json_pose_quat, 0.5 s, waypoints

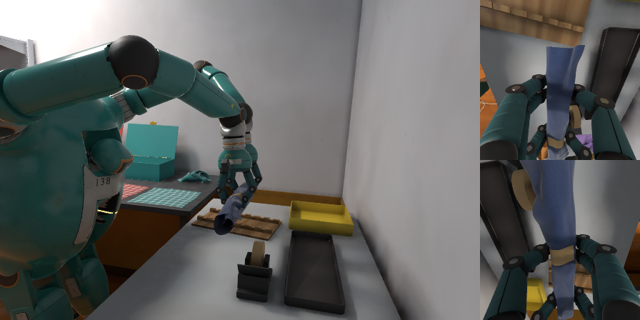R 507 5 167, 10 -1 -100, -99 9 -10, 13, tips 0 -15 145, 12 15 146, -12 15 146. L 514 113 169, 11 -1 -99, 99 -7 11, 9, tips 0 13 145, 12 -13 146, -12 -13 146. Base. Camera 628 -789 420, -15 98 -17, 99 15 5
{"right": {"position": [0.507, 0.005, 0.167], "rotation": [0.034, -0.674, 0.737, -0.037], "gripper": 0.013, "thumb": [0.000, -0.015, 0.145], "index": [0.012, 0.015, 0.146], "middle": [-0.012, 0.015, 0.146]}, "left": {"position": [0.514, 0.113, 0.169], "rotation": [0.043, 0.731, 0.680, 0.038], "gripper": 0.009, "thumb": [0.000, 0.013, 0.145], "index": [0.012, -0.013, 0.146], "middle": [-0.012, -0.013, 0.146]}, "base": [0.000, 0.000, 0.000]}

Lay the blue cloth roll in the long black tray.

{"right": {"position": [0.508, 0.005, 0.168], "gripper": 0.000, "thumb": [0.000, -0.007, 0.141], "index": [0.012, 0.009, 0.144], "middle": [-0.012, 0.009, 0.144]}, "left": {"gripper": 0.000, "thumb": [0.000, 0.004, 0.142], "index": [0.012, -0.005, 0.143], "middle": [-0.012, -0.005, 0.143]}, "base": [0.021, 0.000, 0.000]}
